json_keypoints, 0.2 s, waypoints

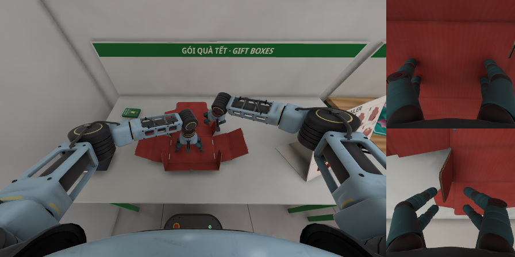R 611 -115 72, 41 0 -91, -1 100 0, 44, tips 19 -30 131, 19 30 131, -19 31 131, -19 -31 131. L 468 21 14, 1 0 -100, -2 100 0, 112, tips 18 66 131, 19 -66 131, -19 -66 131, -19 66 131. Base. Head 0 52. Camera 126 0 617, 62 0 -79, 0 -100 0
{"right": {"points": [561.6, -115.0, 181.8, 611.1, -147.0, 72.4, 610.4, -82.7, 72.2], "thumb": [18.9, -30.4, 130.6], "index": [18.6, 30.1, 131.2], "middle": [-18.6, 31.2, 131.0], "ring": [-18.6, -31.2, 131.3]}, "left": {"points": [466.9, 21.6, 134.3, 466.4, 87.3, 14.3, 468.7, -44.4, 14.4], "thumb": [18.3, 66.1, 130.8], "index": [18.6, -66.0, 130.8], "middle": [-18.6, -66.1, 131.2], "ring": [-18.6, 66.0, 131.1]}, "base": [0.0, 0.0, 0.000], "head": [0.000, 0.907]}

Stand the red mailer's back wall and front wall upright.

{"right": {"points": [562.9, -115.2, 180.2, 611.9, -134.1, 70.7, 611.6, -96.1, 70.5], "thumb": [18.9, -13.5, 131.6], "index": [18.6, 15.6, 129.7], "middle": [-18.6, 31.7, 131.0], "ring": [-18.6, -31.7, 131.2]}, "left": {"points": [467.1, 22.7, 125.2, 466.0, 83.2, 5.1, 468.2, -38.1, 5.3], "thumb": [18.8, 61.5, 132.7], "index": [18.6, -62.3, 132.2], "middle": [-18.6, -61.1, 132.2], "ring": [-18.6, 61.0, 132.1]}, "base": [0.0, 0.1, 0.000], "head": [-0.002, 0.907]}
